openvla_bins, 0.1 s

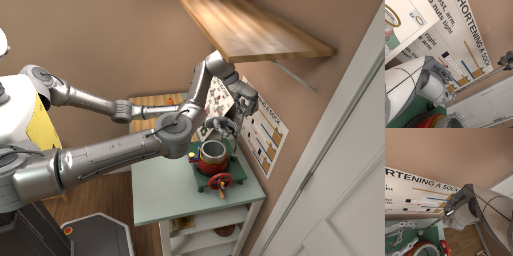R 208 -66 916, 2 77 64, 94 19 -27, 11, tips 16 36 134, 26 64 135, 6 63 134, -11 45 62. L 180 23 1061, 43 61 -67, -90 22 -38, 30, tips 15 -28 134, 26 -74 136, 7 -74 135, -11 -43 71. Base. Camera 898, 4 -75 -66

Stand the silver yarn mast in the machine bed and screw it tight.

128 128 128 128 141 139 0 128 123 129 129 130 128 128 130 128 128 129 128 128 128 128 128 128 128 72 128 128 128 128 128 128 128 128 128 128 128 128 128 128 128
